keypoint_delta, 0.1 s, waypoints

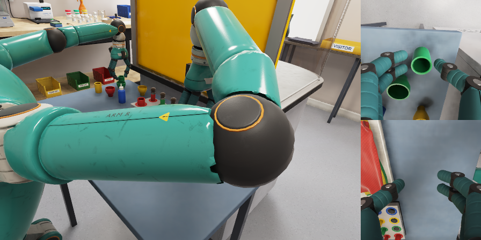R 60 280 477, 0 100 0, -70 -1 -71, 49, tips 0 -34 145, 12 33 147, -12 33 147. L -282 421 1145, 0 100 -1, 71 1 70, 39, tips 0 29 145, 12 -28 147, -12 -28 146. Base. Camera 470, 3 50 86, 100 -7 0

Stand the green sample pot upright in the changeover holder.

R500500501505499502498500496t500500500i500500500m500501500 L500500500497499497503499504t500499500i500501500m500501500 B499500500
